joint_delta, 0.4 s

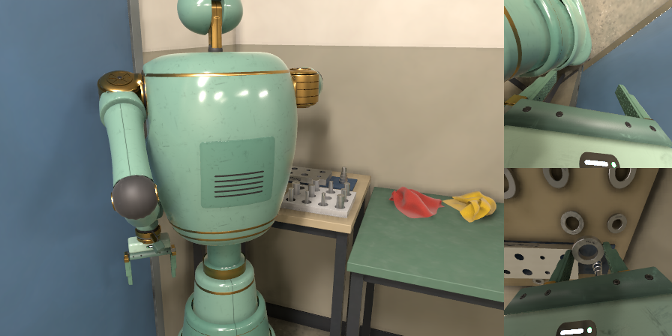R joints 92 35 -112 85 -117 77 -125, 525 -222 947, 9 -3 -100, 40 92 0, 55. L joints -59 0 -8 130 15 -80 29, 33 205 775, 0 0 -100, 0 100 0, 110. Torso joints 408. Base. Camera -1053 256 1448, 90 -29 -31, -31 -95 0

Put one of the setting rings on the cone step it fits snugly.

R478396524201582529369490 L500500500500500501500500
